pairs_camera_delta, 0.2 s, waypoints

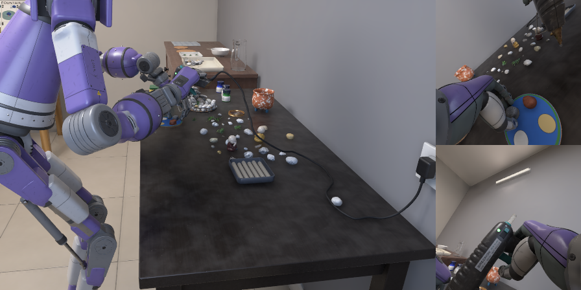R -78 -200 1269, 31 7 95, 48 -87 -9, 26, tips 15 18 124, 21 61 125, 4 57 124, -12 63 121. L -158 -111 1483, -3 92 40, -100 -6 7, 29, tips 15 -22 125, 25 -67 126, 6 -66 125, -10 -42 58. Base. Camera 506, 3 -92 -39

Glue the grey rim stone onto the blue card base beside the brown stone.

R: position x=+0 y=+0 z=+0 rotation rx=-0.1 ry=-0.1 rz=+0.1 grip=-15 thumb thumb_x=+1 thumb_y=+9 thumb_z=-1 index index_x=+0 index_y=-4 index_z=-1 middle middle_x=+0 middle_y=+0 middle_z=+0 ring ring_x=+0 ring_y=+0 ring_z=+0 | L: position x=+0 y=+0 z=+0 grip=+8 thumb thumb_x=+0 thumb_y=+3 thumb_z=+0 index index_x=-1 index_y=-6 index_z=+0 middle middle_x=+0 middle_y=-4 middle_z=+0 ring ring_x=+0 ring_y=+1 ring_z=+6 | base forward=+0 left=+0 turn_left=+0.0
